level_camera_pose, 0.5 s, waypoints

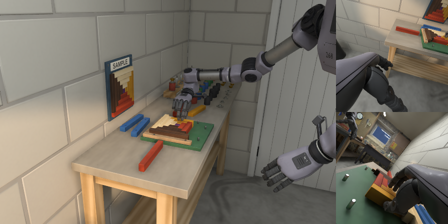R 78 496 1212, -18 84 -51, -30 -54 -79, 36, tips 14 20 125, 23 72 126, 5 71 126, -11 40 65, -27 38 59. L 363 457 728, 15 75 65, 95 -29 12, 96, tips 15 12 123, 26 -105 124, 5 -106 125, -16 -106 122, -40 -102 103. Base. Camera 1387, 1 36 93, 100 -2 0
R520624553482584449470446421036t500500500i500500500m500500500r500500500l500500500 L591614432515575565595471512096t500500500i500500500m500500500r500500500l500500500 B500500500

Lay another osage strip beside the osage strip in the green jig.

R520620556480585451466447422039t501500500i500502500m500503500
